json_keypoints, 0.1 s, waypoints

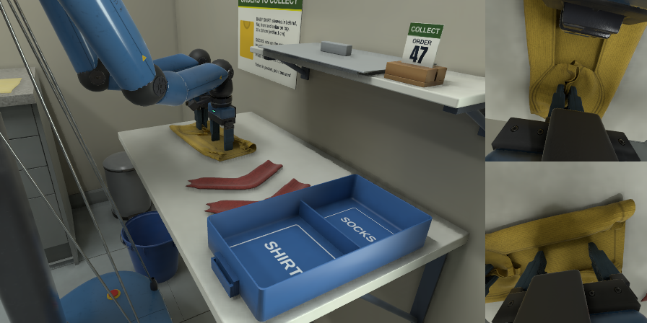R 491 62 834, 0 0 -100, 5 -100 0, 80. L 480 208 846, 0 1 -100, -100 -4 0, 11. Base. Camera 73 -860 1257, 43 79 -44, 88 -47 1
{"right": {"points": [490.6, 61.6, 954.4, 488.3, 111.4, 834.4, 493.3, 11.7, 834.4]}, "left": {"points": [480.1, 206.9, 966.2, 464.3, 207.4, 846.3, 495.0, 208.7, 846.1]}, "base": [0.0, 0.0, 0.000]}

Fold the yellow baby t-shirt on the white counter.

{"right": {"points": [490.5, 60.8, 951.2, 488.3, 111.2, 831.4, 493.3, 11.4, 831.1]}, "left": {"points": [478.1, 206.3, 965.9, 463.2, 207.0, 846.0, 490.9, 208.2, 845.8]}, "base": [0.2, 0.1, 0.000]}
